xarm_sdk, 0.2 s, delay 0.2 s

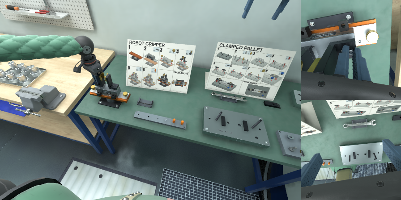R 860 -348 1329, 0 0 -100, 0 -100 0, 110. L 691 400 1014, 0 -1 -100, 50 86 -1, 8. Base. Head 8 49. Camera 141 13 1554, 64 10 -76, 15 -99 0
right.set_servo_cartesian([860.1, -348.1, 1329.0, 179.9, 0.1, 0.0])
right.set_gripper_position(850)
left.set_servo_cartesian([690.6, 400.3, 1014.1, -179.5, -0.1, 149.8])
left.set_gripper_position(65)
base.move(0.0, 0.0, 0.0)
head.move(8.5, 49.3)

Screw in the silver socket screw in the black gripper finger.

right.set_servo_cartesian([860.4, -348.3, 1328.7, 179.9, 0.0, 0.0])
left.set_servo_cartesian([691.2, 399.9, 1014.3, -179.5, -0.1, 150.8])
left.set_gripper_position(181)
base.move(-0.1, 0.0, 0.0)
head.move(8.5, 49.2)
